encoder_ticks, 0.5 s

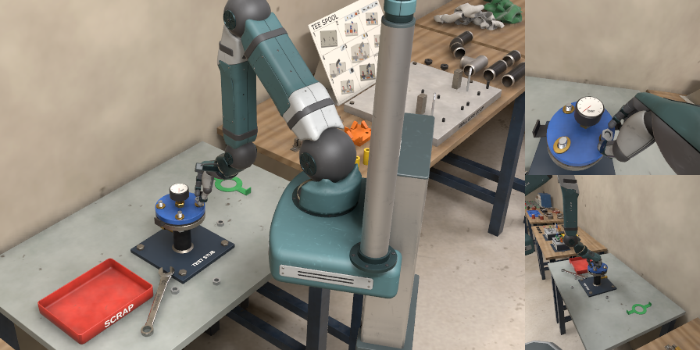R joints 38 44 137 -43 32, 419 -241 172, 31 16 -94, 46 -89 0, 15, tips 15 26 124, 15 68 125, 6 43 74. Torso joints 816. Base. Camera -112 1333 1333, 19 -81 -55, -97 -23 0
2480,2549,3610,1559,2407,15,15,26,124,15,68,125,6,43,74,816,0,0,2048

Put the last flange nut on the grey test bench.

2481,2556,3609,1553,2406,9,15,30,124,15,63,125,6,44,73,816,0,0,2048
